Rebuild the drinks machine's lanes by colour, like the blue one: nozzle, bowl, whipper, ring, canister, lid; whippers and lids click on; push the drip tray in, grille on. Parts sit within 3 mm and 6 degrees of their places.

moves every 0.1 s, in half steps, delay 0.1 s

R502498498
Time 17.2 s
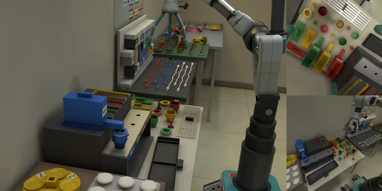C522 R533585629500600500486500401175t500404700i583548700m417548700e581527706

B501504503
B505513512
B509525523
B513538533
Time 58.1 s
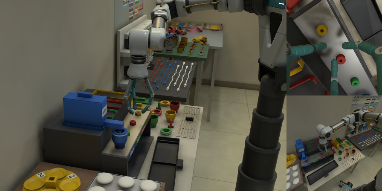C522 R499638554500600500529500404038t500475699i522513699m478513699e532545636

R518500539t500494500i505503500m495503500
R532504581500502500500t500488500i510505500m490505500
R543510616t500488500i511506500m489506500
R547512627
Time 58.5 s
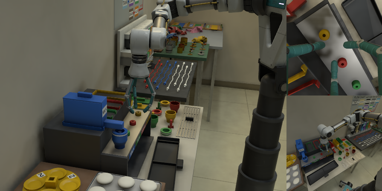C522 R500638559500600501528501404049t500469699i527516700m473516699e534545641

R549516627500502500500t500497500e569488607
R547516625500504500500
R548518623
R548524621
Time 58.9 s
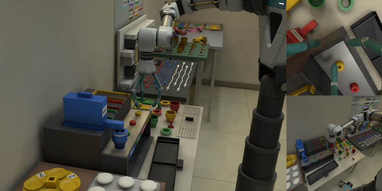C522 R509641583499600500527500404064t500461699i534519699m467519699e549543664

R545542616
R541560606500502500500
R533580585
R525594565502502500500
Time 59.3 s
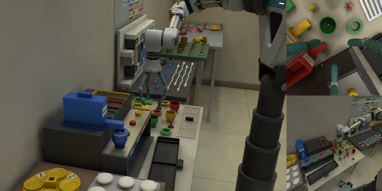C522 R515647600500600500526500403064t500461699i534519699m466519699e559543673

R515588538502502500500
R510574520
R505544507
R504520501
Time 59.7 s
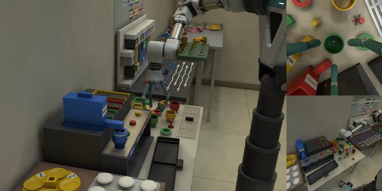C522 R518662608500600500525500403064t500461699i534519699m466519699e563547675

hold
hold
hold
R502510498e498500498
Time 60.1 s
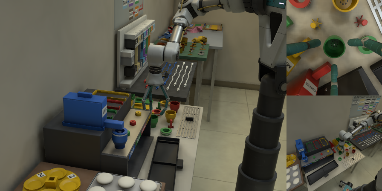C522 R518665609500600500525500403064t500461699i534519699m466519699e563548675

R501520496e495504495
R501530496e492508491
R502532498
R502530500
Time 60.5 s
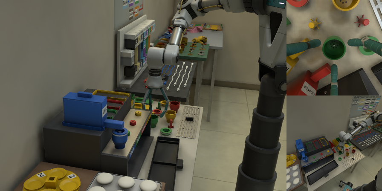C522 R518669608500600500525500403064t500461699i534519699m466519699e562549673

R502524498
R502514498
R502506500
hold
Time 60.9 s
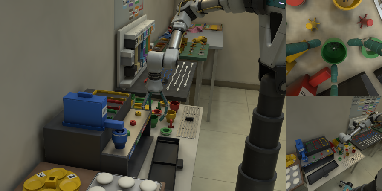C522 R518673608500600500525500403064t500461699i534519699m466519699e561551672

hold
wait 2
Rt500505500i495497500m505497500
Rt500511500i490495500m510495500
Rt500503499i495497499m505497499
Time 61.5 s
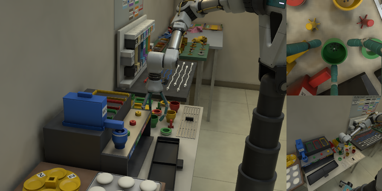C522 R518673608500600500525500403059t500464699i531518700m469518699e561551673

Rt500510498i487493497m512493497
Rt500516496i479488494m520488494
Rt500520495i476486492m524486492
hold
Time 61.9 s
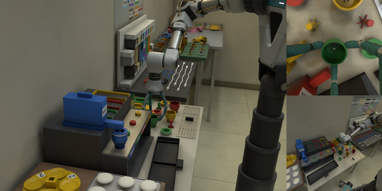C522 R518673608500600500525500403048t500469699i526516699m474515699e561551673

Rm524487493
hold
hold
R502474498
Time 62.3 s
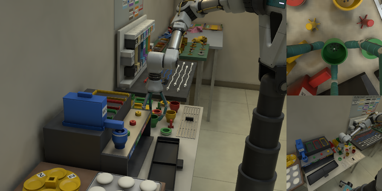C522 R518673608500600500525500403047t500470698i526516699m474515699e561551673

R502448498
R501412496
R500388492
R496374480
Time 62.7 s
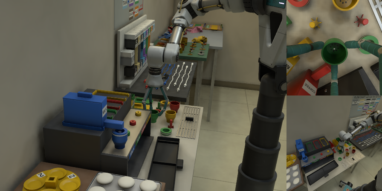C522 R518664608500600500525500403047t500470698i526516699m474515699e562548674

R493372465500498500500
R485380442e475464488
R476396419e453474468
R470418396e433482448
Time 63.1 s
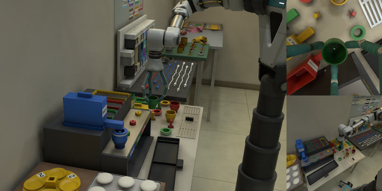C522 R516644602499600500525500403047t500470698i526516699m474515699e563542676

R465438382500498500500
R464454375
R463462371500498500500
R462466369
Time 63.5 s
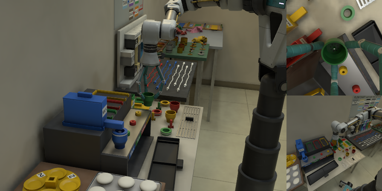C522 R510634583500600500526500403047t500470698i526516699m474515699e550540665

R462468369500498500500
R462470369e432494391
R462470369500498500500
R461470369
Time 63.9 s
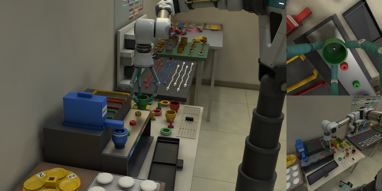C522 R503629562500600500527500404047t500470698i526516699m474515699e537540648

R462470369498498502500
R462474369
R462480369498498502500
R464502377
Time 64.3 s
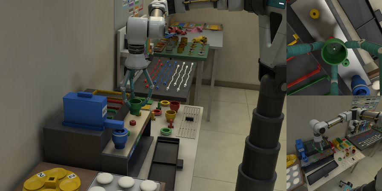C522 R496625540500600500528500404047t500470698i526516699m474515699e528539628

R468524388500498500500e484516385
R478544419t500517496i476485492e494522414
R489548451
R496536480
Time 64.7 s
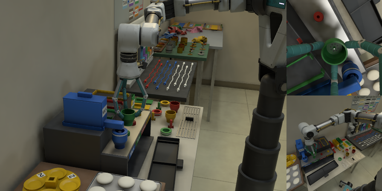C522 R490629523500600500529500404047t500470698i526516699m474515699e524541608

hold
R502504498
hold
hold
hold
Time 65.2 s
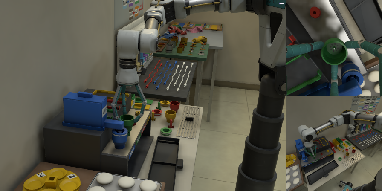C522 R490633522500600500529500404047t500470698i526516699m474515699e525544605

R502500500
R502502500
R502506500
R502508500m524488492
R504510497
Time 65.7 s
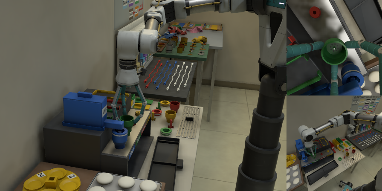C522 R490634522500600500529500404047t500470698i526516699m474515699e525544605

R504510497
R504510497
R502510500
R502510500
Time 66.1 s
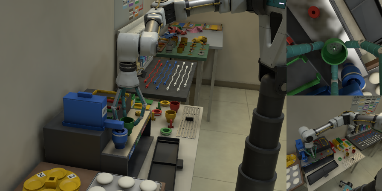C522 R490636522500600500529500404047t500470698i526515699m475516699e525545605

R502510500
R502510498
R502508498
hold
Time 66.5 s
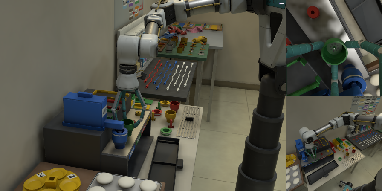C522 R490638522500600500529500404047t500470698i526515699m475516699e525547605

R504502499
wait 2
Rt500509498i488493497m512493497
Rt500499500i500500501m500500501
R502500500i501500500m499501500
Rt500499500i501501500m499501500
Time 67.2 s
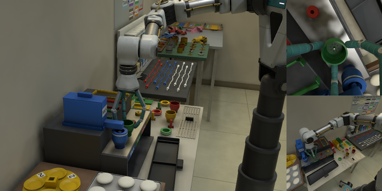C522 R490638522500600500529500404050t500469698i527516699m473516699e525547605

Rt500499500i502501499m499501499
Rt500497500i502501500m498501500
Rt500494500i505502500m495503500
Rt500495501m495502501
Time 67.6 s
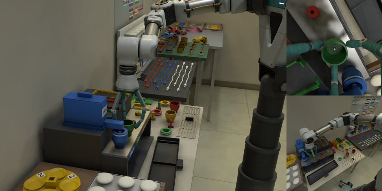C522 R490639522500600500529500404057t500465698i531518699m471518699e525547605

hold
Rt500499501
R504484497m499500500
R504462497
R505434507
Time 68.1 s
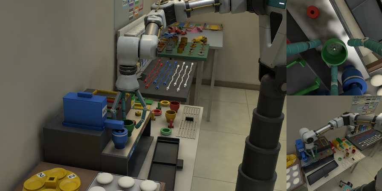C522 R490638522500600500529500404064t500462700i533519699m467519700e525546605

R513412526e493450538
R527422554e499454567
R541456586
R554496610
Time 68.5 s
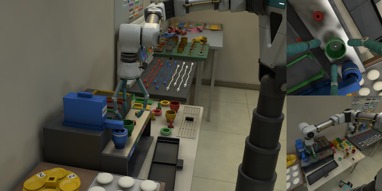C522 R491627525499600500529500404064t500462700i533519699m466519699e525540611

R556520622502502500500
R559532625
R558534623
R560536623500502498500
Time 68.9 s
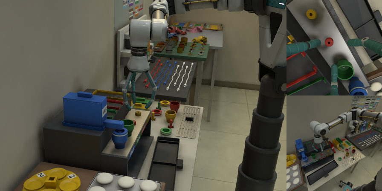C522 R500628544499600500528500404064t500462700i533519699m466519699e529541630

R560536623e559504617
R559534625
R559534625
R560534623502502500500
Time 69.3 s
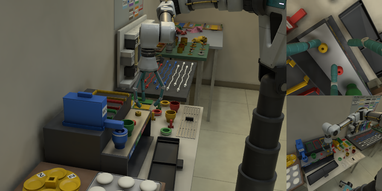C522 R511635568500600500527500404064t500462700i533519699m466519699e542542655

R558534623
R558536623
R559536625
R558534623
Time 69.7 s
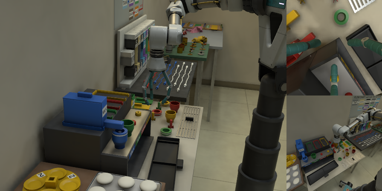C522 R519640586500600500527500404064t500462700i533519699m466519699e553542668

R559534625500502500500
R558534623
R559534625
R558534623
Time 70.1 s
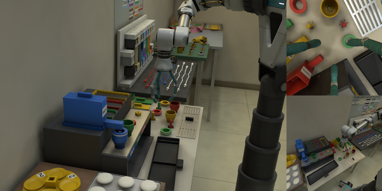C522 R528646607500600500526500403064t500462700i533519699m466519699e570540682

R558534623
R559534625502502500500
R559534625
R556536624
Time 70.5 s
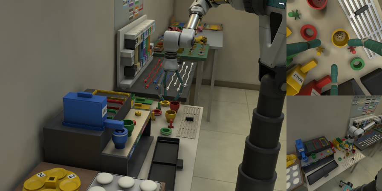C522 R538653628500600500526500403064t500462700i533519699m466519699e588535691

R555540618
R548544599
R534546571
R520540541
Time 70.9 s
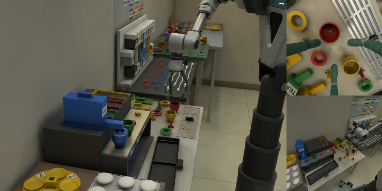C522 R547660648500600500525500403064t500462700i533519699m466519699e601530694

R512524520500502500500
hold
hold
hold
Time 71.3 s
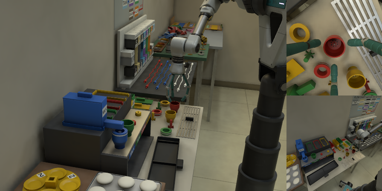C522 R549665653500600500524500403064t500462700i533519699m466519699e602529695

R502498498
hold
hold
R501498496
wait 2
R502498498
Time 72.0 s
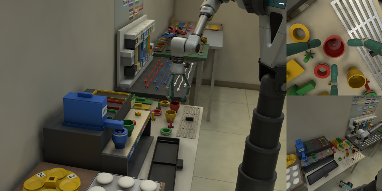C522 R549665653500600500524500403064t500462700i533519699m466519699e602529695

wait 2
R502510498
R502520498
R502530498
R500534498
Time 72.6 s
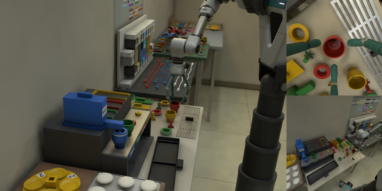C522 R549667653500600500524500403064t500462700i533519699m466519699e600531694

R502530500
R502524498
R502514500
hold
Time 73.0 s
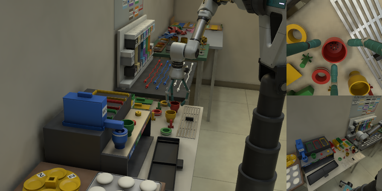C522 R549672653500600500524500403064t500462700i533519699m466519699e597533694

hold
hold
R502498498t500503500i498499501m502499500
Rt500509500i493496501m507496500
Rt500501500i499500500m502499500
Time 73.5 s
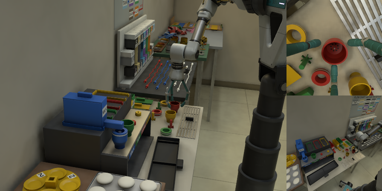C522 R549673653500600500524500403063t500462700i533519699m467519700e597533693

Rt500507498i491495498m509495498
Rt500514496i483490495m518490495
Rt500522494i474485492m526485492
Rt500519496
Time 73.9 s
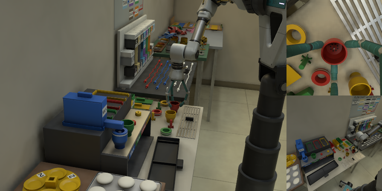C522 R549673653500600500524500403049t500469698i527516699m473516699e597533693

hold
Ri476486492
hold
hold
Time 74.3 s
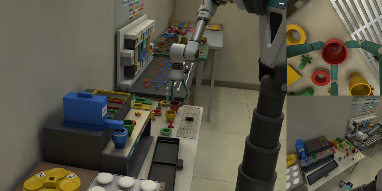C522 R549673653500600500524500403047t500471698i527516699m474516699e597533693

R501472496
R500444492
R491414475
R483400452500498500500
R467400425
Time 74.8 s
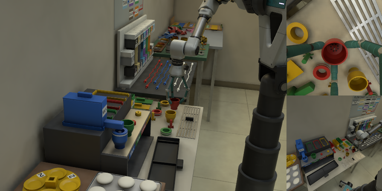C522 R548666652500600500524500403047t500471698i527516699m474516699e600530694

R455412403
R447430386500498500500
R444444378
R441452375e402532466
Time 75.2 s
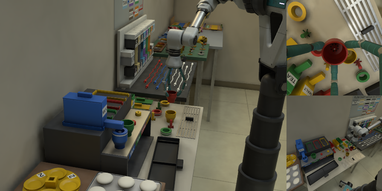C522 R541651638500600500525500403047t500471698i527516699m474516699e597531693

R441456373500498500500i475487493m524486493e392528456
R441456373
R441458373
R443458373500498500500i476486492m525487492
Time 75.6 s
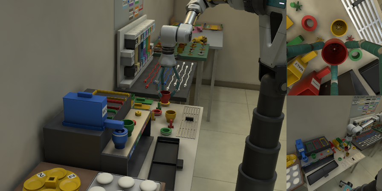C522 R531644617500600500526500403047t500471698i526516699m473515699e579537687

R443458373
R441456373e395508418
R442456371500498500500e398500414
R441456371
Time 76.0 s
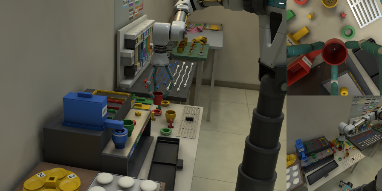C522 R521638596500600500527500404047t500471698i526516699m473516699e560540675

R443458373
R443458373
R443456373498498502500
R443460373
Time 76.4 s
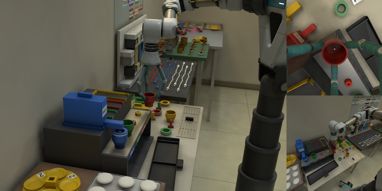C522 R510631575500600500527500404047t500471698i526516699m473516699e544540658

R443466373
R444486376e442500381
R447510386
R463534415500498500500
